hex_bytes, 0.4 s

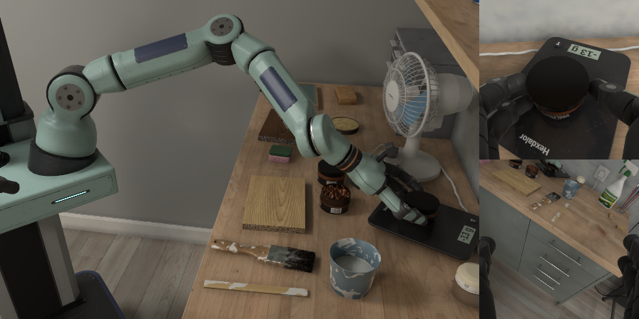R -394 435 588, 88 46 10, 26 -30 -92, 152, tips 0 -92 177, 15 90 178, -15 90 178. L 390 616 820, 82 56 -11, -14 0 -99, 72, tips 0 48 177, 15 -49 179, -15 -44 178. Camera 670, 0 52 86, 100 0 0

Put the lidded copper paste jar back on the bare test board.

80080080080080080000080080080080080080080080080080080080080080080070980083B8018007E37F48007BE800
